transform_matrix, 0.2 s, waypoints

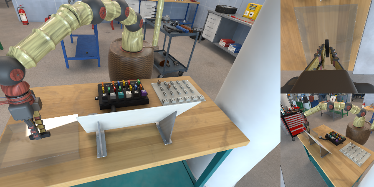R 749 -433 79, 0 0 -100, 98 18 0, 14. Camera 1174 -133 606, -77 16 -61, 13 99 9
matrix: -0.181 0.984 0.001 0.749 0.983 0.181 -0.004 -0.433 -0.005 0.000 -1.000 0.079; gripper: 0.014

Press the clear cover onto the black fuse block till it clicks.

matrix: -0.170 0.985 0.004 0.748 0.985 0.170 -0.009 -0.433 -0.010 0.003 -1.000 0.079; gripper: 0.000
